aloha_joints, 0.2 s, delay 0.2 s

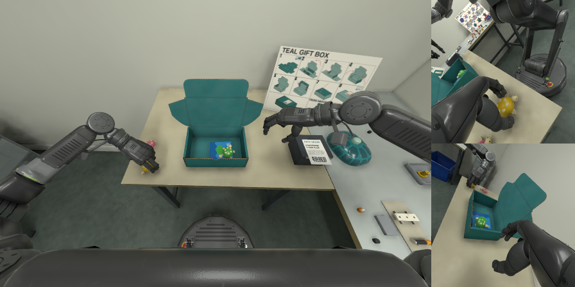R joints 66 74 -65 120 100 -48 -23, 410 -214 153, 9 15 -99, 49 86 17, 53, tips 15 12 124, 24 81 126, 6 81 126, -10 40 66, -21 40 59. L joints 35 59 -39 99 101 -89 -86, 355 286 15, 0 1 -100, 39 92 0, 52, tips 15 -13 125, 24 -80 126, 6 -80 126, -10 -40 66, -21 -39 60. Torso joints 278. Base. Head 0 52. Camera 91 0 557, 57 0 -82, 0 -100 0
[0.610, 1.034, -0.683, 1.736, 1.759, -1.547, -1.496, 0.55, 0.015, -0.013, 0.125, 0.024, -0.080, 0.126, 0.006, -0.080, 0.126, -0.010, -0.040, 0.066, -0.021, -0.039, 0.060, 1.151, 1.299, -1.130, 2.091, 1.740, -0.841, -0.398, 0.56, 0.015, 0.012, 0.124, 0.024, 0.081, 0.126, 0.006, 0.081, 0.126, -0.010, 0.040, 0.066, -0.021, 0.040, 0.059, 0.278, 0.000, 0.000, 0.000, 0.002, 0.908]

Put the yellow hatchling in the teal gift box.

[0.610, 1.034, -0.683, 1.737, 1.759, -1.547, -1.496, 0.29, 0.015, -0.016, 0.124, 0.024, -0.074, 0.125, 0.006, -0.069, 0.125, -0.010, -0.040, 0.066, -0.021, -0.039, 0.060, 1.151, 1.299, -1.130, 2.091, 1.740, -0.841, -0.398, 0.56, 0.015, 0.012, 0.124, 0.024, 0.081, 0.126, 0.006, 0.081, 0.126, -0.010, 0.040, 0.066, -0.021, 0.040, 0.059, 0.278, 0.000, 0.000, 0.000, 0.002, 0.908]
